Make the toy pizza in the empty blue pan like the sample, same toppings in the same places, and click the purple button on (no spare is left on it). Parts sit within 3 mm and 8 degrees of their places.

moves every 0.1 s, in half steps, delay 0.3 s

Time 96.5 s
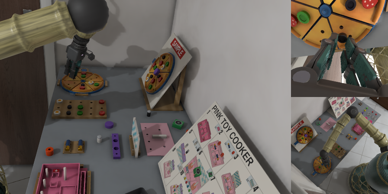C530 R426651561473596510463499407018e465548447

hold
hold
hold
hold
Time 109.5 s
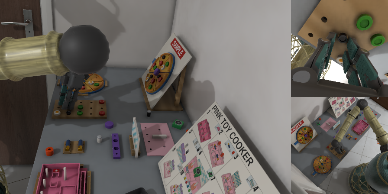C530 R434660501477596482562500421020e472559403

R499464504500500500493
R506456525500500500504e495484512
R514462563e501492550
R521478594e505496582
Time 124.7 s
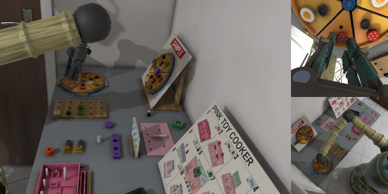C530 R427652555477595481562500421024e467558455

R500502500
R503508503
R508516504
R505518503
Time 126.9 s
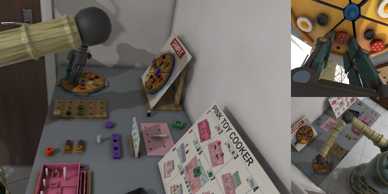C530 R427658556476595482562500421030e467561457

R530492415e517490415
R531496411e514492412
R531498411e512496410
R531500411e509498409
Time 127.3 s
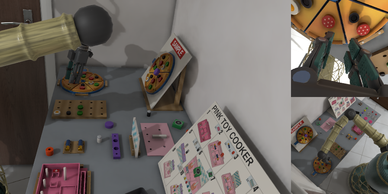C530 R431653545477596482562500421033e469558447

R532502408e507500408
R531502411e503500409
R528504416e500504414
R527510420e498508421
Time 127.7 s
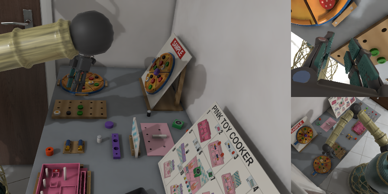C530 R438653525477596482562501421033e472556427

R522512436e497508438
R513514456e497508459
R508518479e500510481
R503520495
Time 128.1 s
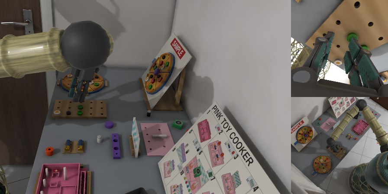C530 R444654507476596482562501421033e472557407

R500518500
R498514501
R498508501
hold
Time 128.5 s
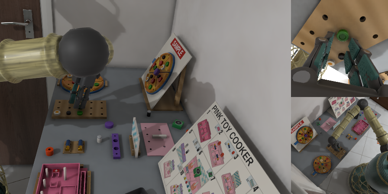C530 R446658503476595482562500421033e472560401

hold
R500500500500500500485
hold
hold
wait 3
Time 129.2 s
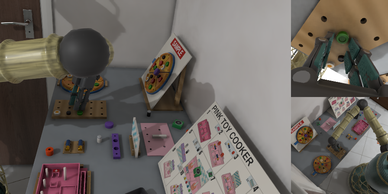C530 R446660502476595482562500421033e472560402

R500496500
R498480501500500500494
R495462506
R484458530e497480524
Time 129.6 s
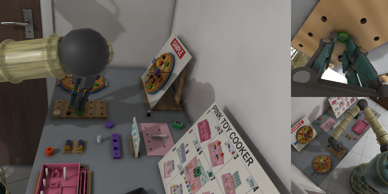C530 R446660502476595482562500421023e472560402

R470466558e501484556
R460482578e502488581
R454492586e500492594
R452496587e498494593
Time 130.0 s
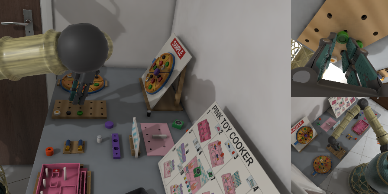C530 R444653505476596482562501421023e471557403

R454500586e494498594
R454502588e492502595
R454502588e490504593
R456504581e485502586
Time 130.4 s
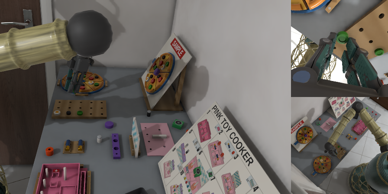C530 R435650523476595481562500421023e471555423

R462506571e486506574
R471508553e488508556
R480508536e493508538
R489504518e497506518
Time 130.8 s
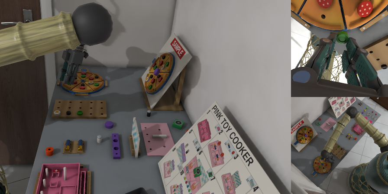C530 R425651542476595481562500421023e469555444

Re499502504
R500500500
hold
R500502500
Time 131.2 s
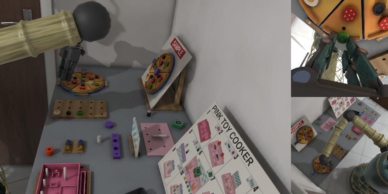C530 R420653551476595482562500421023e467556453

R503508501
R505514503
R505516503
R503514501
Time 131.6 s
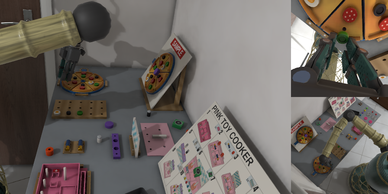C530 R420653551476595482562500421023e467556453

R500512500
R500512500
R500512500
R498510501
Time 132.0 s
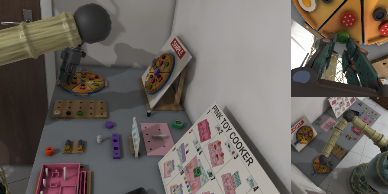C530 R421656551476595482562500421023e467558454

hold
R499502498
hold
R500500500
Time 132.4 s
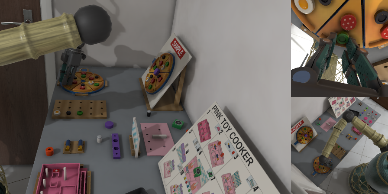C530 R421658551476595482562500421023e467559455

R500500500500500500510
R498498501499500498505
hold
R500498500500500500500
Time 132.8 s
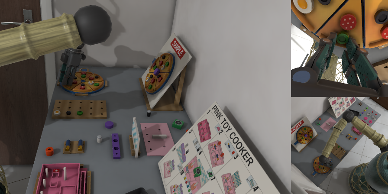C530 R421659551476595482562500421023e468559455

hold
hold
hold
hold
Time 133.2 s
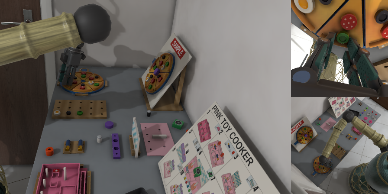C530 R421658551477596482562500421028e467559455

hold
R505482494499506498500e503496484
R514464485501514496518e504478465
R535468459502530493500e505464436
R557484436503548489500e507460408
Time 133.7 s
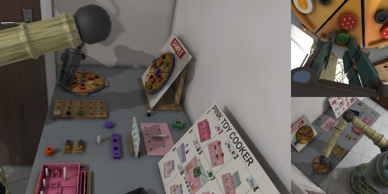C530 R421658551477596482561500421028e467559455

R566494425502560487500e506464393
R567496426503564489500e502468394
R564498430501564491500e499472398
R562500432501566491500e495476403
